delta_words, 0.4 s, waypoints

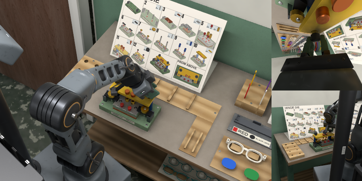R 72 1023 806, 57 81 16, -27 0 96, 23. Base. Camera 1152, 1 78 62, 100 -1 0

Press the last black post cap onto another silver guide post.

R right 1 down 6 near 1 close 23 B500500500
